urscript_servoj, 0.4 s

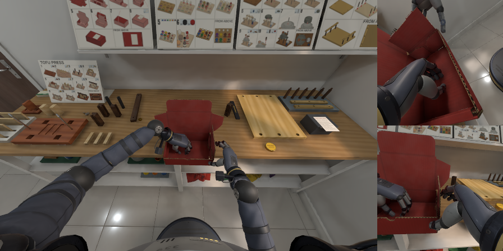R joints -26 0 -8 130 2 -33 32, 437 -119 927, 53 47 -71, 85 -34 41, 80, tips 15 -1 125, 21 94 125, 4 94 125, -13 94 122, -28 95 107. L joints 40 27 -56 90 73 -65 -44, 484 35 856, 0 -2 -100, -6 100 -2, 18, tips 16 -33 122, 21 -66 124, 4 -67 124, -12 -69 121, -27 -72 110. Torso joints 761. Base. Head 0 48. Camera 126 -1 1471, 67 0 -74, 0 -100 0
servoj([-0.4502, 0.0032, -0.1478, 2.2694, 0.0341, -0.5843, 0.5552]) # right
rq_move(42) # right
set_thumb([0.015, -0.001, 0.125]) # right
set_index([0.021, 0.094, 0.125]) # right
set_middle([0.004, 0.094, 0.125]) # right
set_ring([-0.013, 0.094, 0.122]) # right
set_little([-0.028, 0.095, 0.107]) # right
servoj([0.7061, 0.4792, -0.9774, 1.5648, 1.2759, -1.1356, -0.7763]) # left
rq_move(206) # left
set_thumb([0.016, -0.033, 0.122]) # left
set_index([0.021, -0.066, 0.124]) # left
set_middle([0.004, -0.067, 0.124]) # left
set_ring([-0.012, -0.069, 0.121]) # left
set_little([-0.027, -0.072, 0.110]) # left
set_torso([0.761])
set_base([0.000, 0.000, 0.0000])
set_head([0.0020, 0.8390])

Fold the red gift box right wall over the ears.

servoj([-0.2710, 0.1113, -0.3688, 2.2837, -0.3006, -0.9441, 0.5859]) # right
set_index([0.022, 0.094, 0.125]) # right
set_ring([-0.013, 0.095, 0.122]) # right
set_little([-0.028, 0.096, 0.107]) # right
servoj([0.6957, 0.4769, -0.9862, 1.5342, 1.2717, -1.1296, -0.7998]) # left
rq_move(180) # left
set_thumb([0.015, -0.025, 0.124]) # left
set_index([0.021, -0.068, 0.125]) # left
set_middle([0.004, -0.068, 0.125]) # left
set_ring([-0.012, -0.070, 0.121]) # left
set_little([-0.027, -0.071, 0.110]) # left
set_base([0.000, 0.000, -0.0004])
set_head([0.0047, 0.8385])
